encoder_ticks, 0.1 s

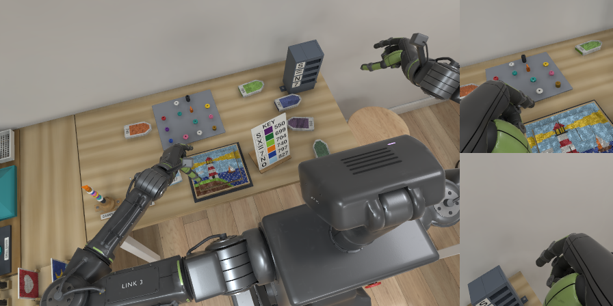R joints 109 87 -85 137 59 -72 122, 449 -299 334, 58 49 -64, 65 -76 1, 47, tips 15 4 124, 15 89 126, 6 44 74, -10 40 66, -21 39 59. L joints 17 90 -31 133 67 -35 61, 385 244 126, 0 -49 -87, -100 0 0, 66, tips 14 9 124, 15 -100 126, 6 -44 74, -10 -40 66, -22 -40 59. Torso joints 393. Base. Camera -48 221 1044, 42 -9 -90, -28 -96 -4
3291,3035,1077,3607,2721,1233,3431,47,15,4,124,15,89,126,6,44,74,-10,40,66,-21,39,59,2240,3073,1694,3559,2814,1650,2745,66,14,9,124,15,-100,126,6,-44,74,-10,-40,66,-22,-40,59,393,0,0,2048

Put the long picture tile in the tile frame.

3291,3034,1077,3607,2720,1232,3432,47,15,4,124,15,89,126,6,44,74,-10,40,66,-21,39,59,2243,3228,1599,3572,2918,1838,2687,66,15,8,124,15,-102,125,6,-44,74,-10,-40,65,-21,-40,59,393,0,0,2048
